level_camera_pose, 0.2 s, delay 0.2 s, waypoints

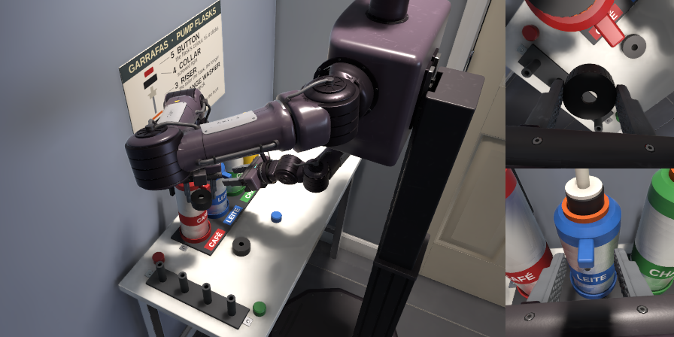R -64 929 996, -78 48 40, 45 -1 89, 50. L -137 850 836, -1 100 0, 98 1 20, 53. Base. Camera 1111, 0 67 74, 100 0 0
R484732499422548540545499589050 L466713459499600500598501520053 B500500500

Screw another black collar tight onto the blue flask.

R482733500422548539545499589050 L472700476500600500589500545043
